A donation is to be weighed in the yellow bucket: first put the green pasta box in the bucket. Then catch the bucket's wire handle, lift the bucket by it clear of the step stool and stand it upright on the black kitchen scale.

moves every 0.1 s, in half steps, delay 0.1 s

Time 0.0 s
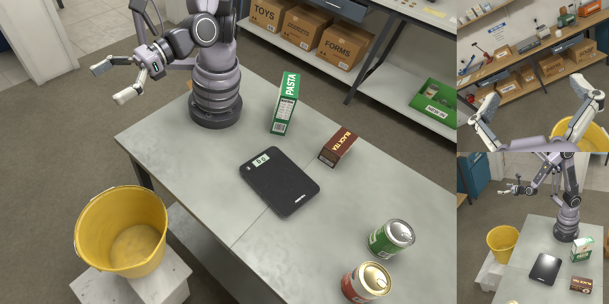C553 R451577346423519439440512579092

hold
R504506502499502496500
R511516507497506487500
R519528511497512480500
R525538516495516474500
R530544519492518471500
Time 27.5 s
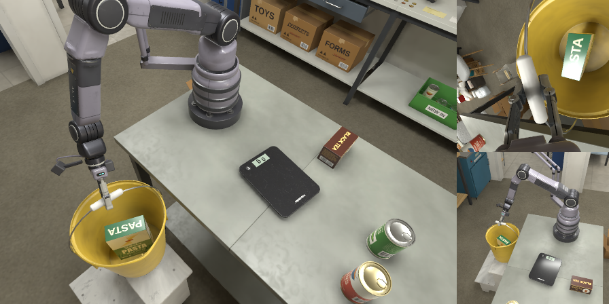C553 R428670338515582445445553565018

R500496500499500498500
R500496500
hold
R498492501
R496474498
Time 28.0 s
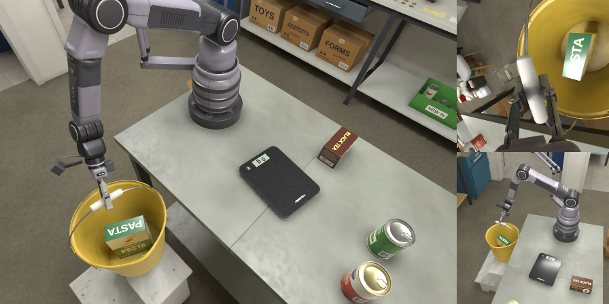C553 R428670338515582445445553565018

R492450493
R487430487
R484420482
R485406484
R487392487
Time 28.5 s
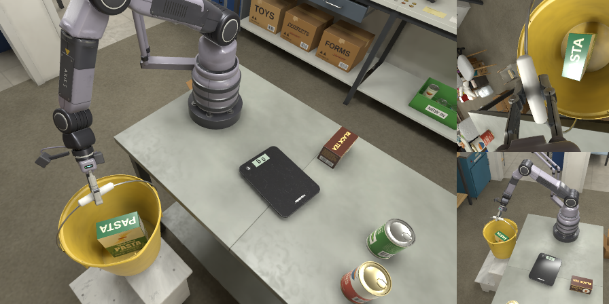C553 R426655335515582445445553565018

R492384493
R498384497
R500384500
R500384500
R497382500
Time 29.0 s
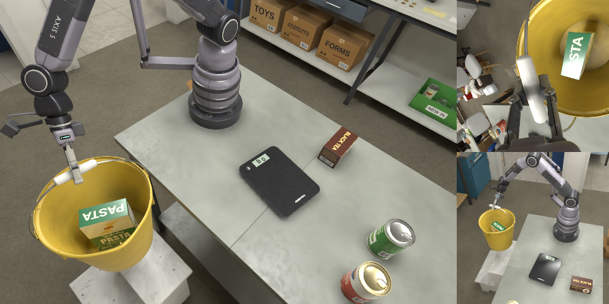C553 R425626334515582445445553565018

R499382498
R500382500
R502384499498498501500
R508382497
R519386492498496501500
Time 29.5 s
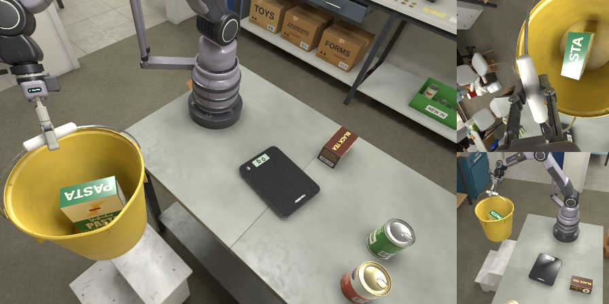C553 R425596334515582446445553565018

R545404486500492500500
R568420477500488500500
R590442473499486498500
R604462475497484500500
R611480480498482501500
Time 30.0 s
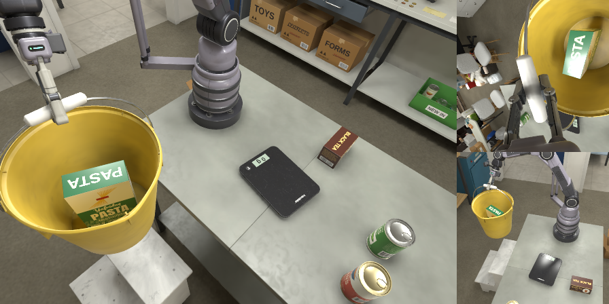C553 R442576329520583447439553559018

R609490484500482500500
R611494490500482500500
R613494496500482500500
R612494501500482500500
R612494507500482500500
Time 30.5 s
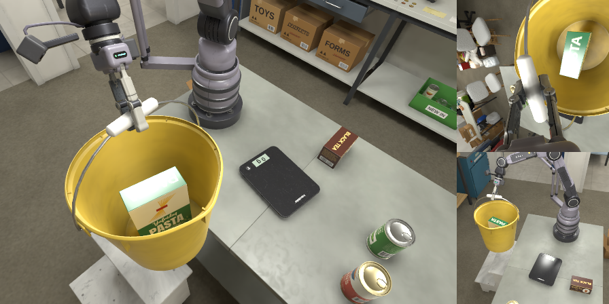C553 R468575326527582450431553550018

R611494513500482500500
R612494517500482500500
R610496524502482499500
R609496529500480500500
R605494535500480500500
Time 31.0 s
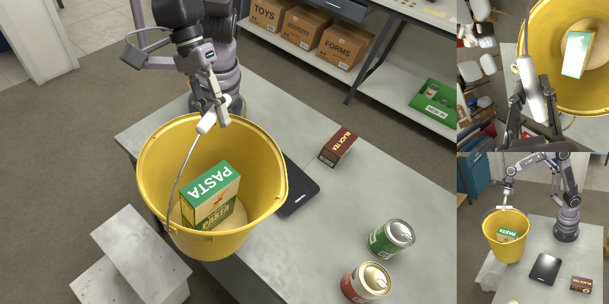C553 R501575330536582456423553537018

R605494540500480500500
R602494547500480500500
R599494552500480500500
R597494556500480500500
R593496562502480499500
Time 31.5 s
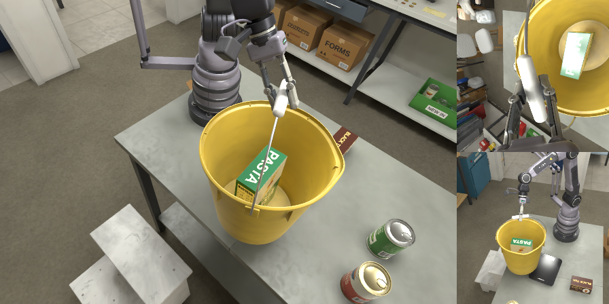C553 R529575342543582463418553522018

R587496567500480500500
R582498570500480500500
R570506564500482500500
R558516559500484500500
R540524545500488500500
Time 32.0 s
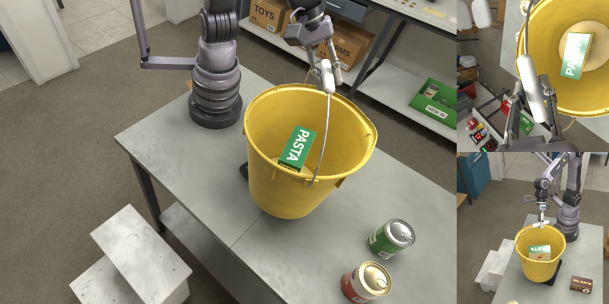C553 R550576359549582471415553507019

R525530532500492500500
R511528517
R503522508500498500500
R498510501
hold
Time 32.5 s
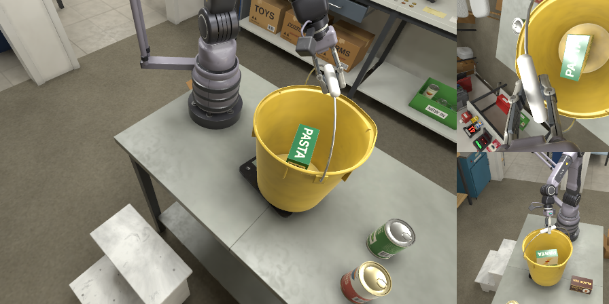C553 R555584365551582474415553503019

hold
hold
R500496500
R500500500
R498504501
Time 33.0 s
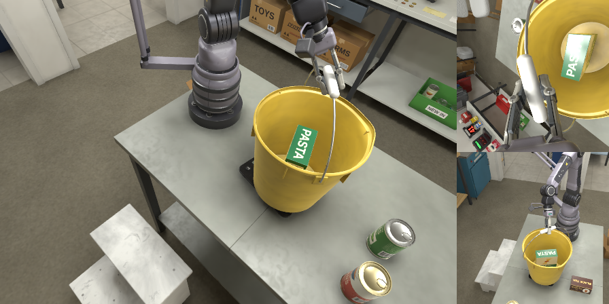C553 R555584365551582474415553503019

R498506501
R498508501
R498508501
R498508501
R498496501
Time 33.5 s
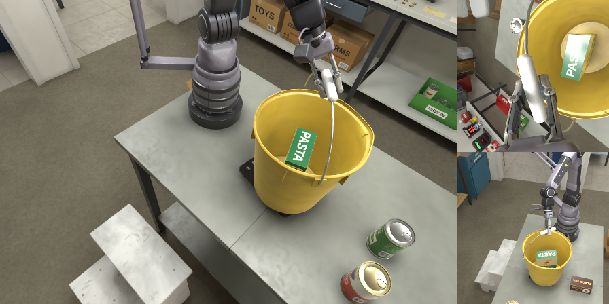C553 R555587365551582474415553503019

hold
hold
hold
hold
hold
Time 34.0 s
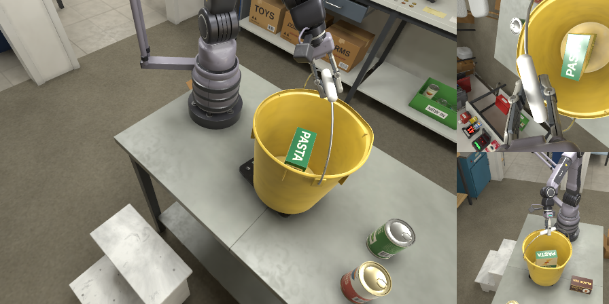C553 R555587365550582474415553503019

R500498500
R500500500
R500502500
hold
hold
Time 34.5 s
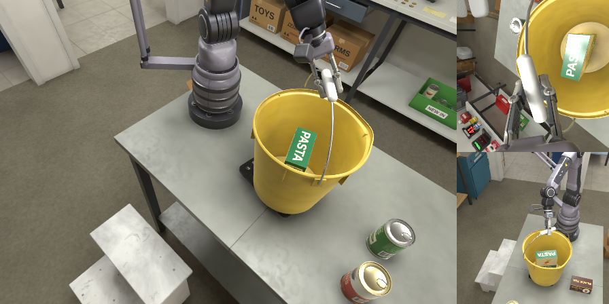C553 R555587365550582474415553503019

R498496501
hold
R500496500
hold
R498496501
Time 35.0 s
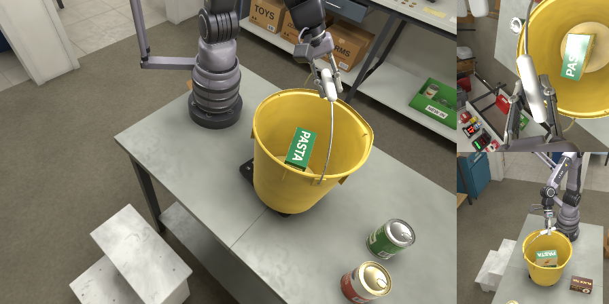C553 R555587365551582474415553503019

hold
hold
hold
hold
hold
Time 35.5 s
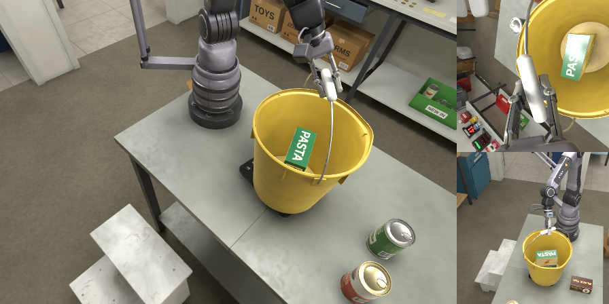C553 R555587365551582474415553503019

hold
hold
R500500500500500500521
hold
hold
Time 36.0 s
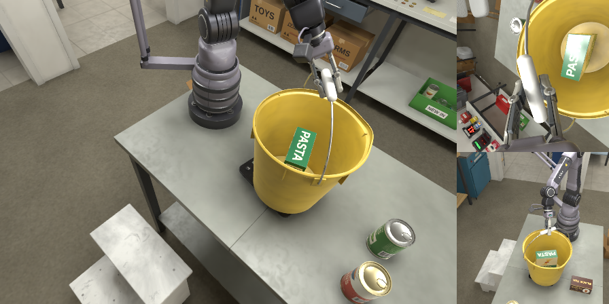C553 R555586365551582474415553503021

hold
hold
hold
R498500501500500500539
R491488505
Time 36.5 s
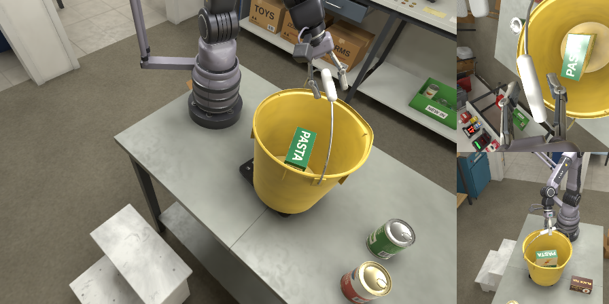C553 R555586365551582474415553503040

R482470509500500500540
R468448515500500500540
R460436521500500500536
R459432522
R460436521
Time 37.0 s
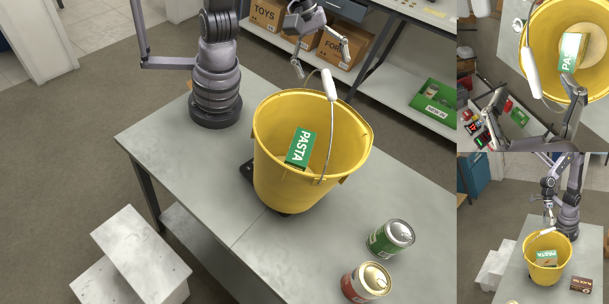C553 R548575369551582474415553503077

R467446516
R477462513
R488480507
hold
hold
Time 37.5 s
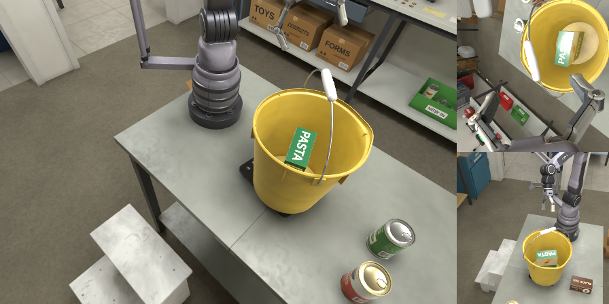C553 R541565372551582474415553503092

R502500499
hold
hold
hold
hold
hold
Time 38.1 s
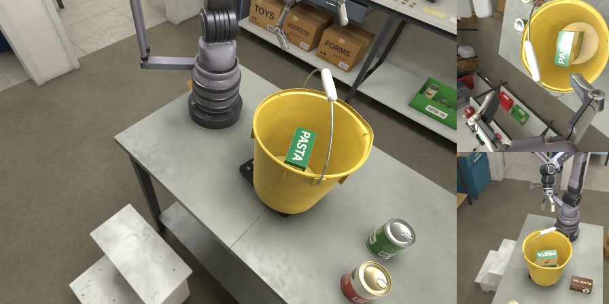C553 R541565372551582474415553503092

hold
hold
hold
hold
hold
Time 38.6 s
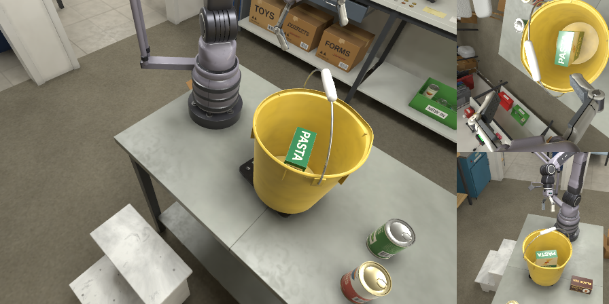C553 R541565372551582474415553503092

done
